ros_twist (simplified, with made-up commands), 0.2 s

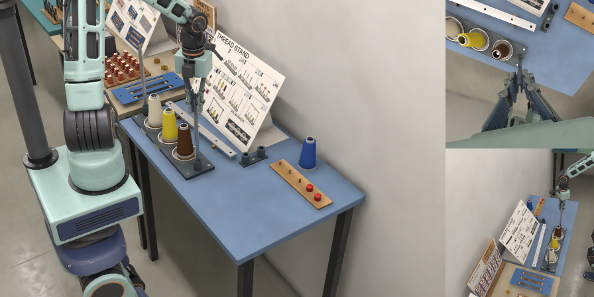R 394 195 260, 0 0 -100, 66 -75 0, 13. Base. Camera -187 -1024 1151, 38 69 -62, 87 -49 0

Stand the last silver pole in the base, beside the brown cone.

twist: {linear: {x: 0.000, y: 0.001, z: -0.023}, angular: {x: 0.00, y: 0.00, z: 0.00}}
gripper: {position: 0.000}
cmd_vel: {linear: {x: 0.000, y: 0.000}, angular: {z: 0.00}}
